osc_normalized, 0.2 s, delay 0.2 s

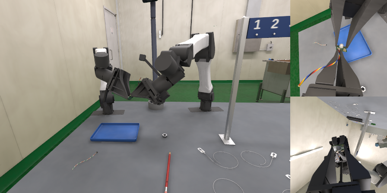R 331 -139 185, 57 78 -24, -79 45 -42, 24. L 346 -111 202, -11 -76 -64, -79 46 -42, 4. Camera 900 -64 369, -95 0 -31, 1 100 -3

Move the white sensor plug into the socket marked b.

[-0.002, 0.003, 0.000, 0.002, 0.001, 0.006, 0.63, -0.003, 0.003, 0.001, 0.005, 0.001, 0.002, 1.00]
